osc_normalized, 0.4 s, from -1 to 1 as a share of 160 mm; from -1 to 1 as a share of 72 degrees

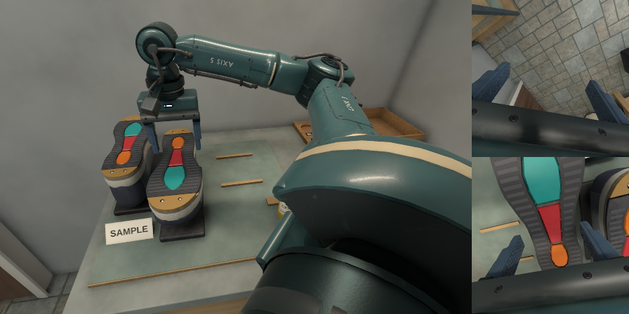R 429 -352 179, 0 0 -100, 72 69 0, 81. L 451 283 292, 0 0 -100, 0 100 0, 110. Base. Head -56 37. Camera 78 -72 471, 45 -66 -60, -83 -56 0

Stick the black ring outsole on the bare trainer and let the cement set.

[-0.382, 0.124, 0.300, 0.000, 0.000, 0.000, -1.00, 0.000, 0.000, 0.000, 0.000, 0.000, 0.000, -1.00, 0.000, 0.000, 0.000, 0.000, 0.000]
